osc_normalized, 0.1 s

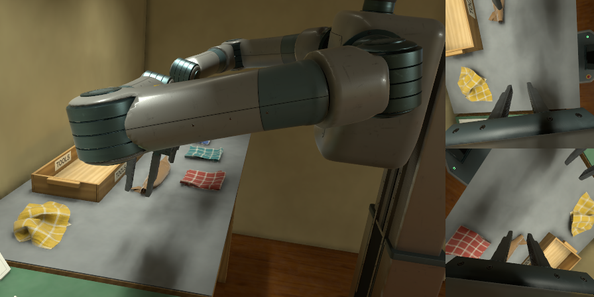R 532 -196 149, 17 4 -98, 85 50 17, 40. L 534 26 148, 14 -6 -99, -99 0 -14, 40. Base. Camera 253 926 604, 9 -94 -34, -99 -13 10

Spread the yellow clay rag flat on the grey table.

[0.000, 0.000, 0.000, 0.000, 0.000, 0.000, 0.38, -0.001, -0.003, 0.000, 0.002, -0.004, 0.001, 0.37, 0.000, 0.069, 0.000]
